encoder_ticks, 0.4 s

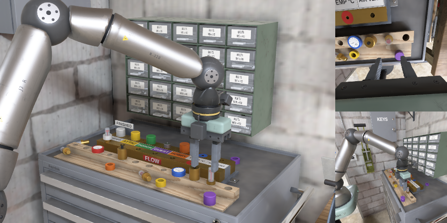R joints -11 31 -51 97 27 65 -46, 501 -225 88, 1 1 -100, -2 -100 -1, 44. Torso joints 537. Camera -329 -656 493, 81 52 -28, 54 -84 0
1920,2400,1466,3151,2352,2787,1520,44,537

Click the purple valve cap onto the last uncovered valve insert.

1970,2424,1486,3188,2377,2732,1460,44,537
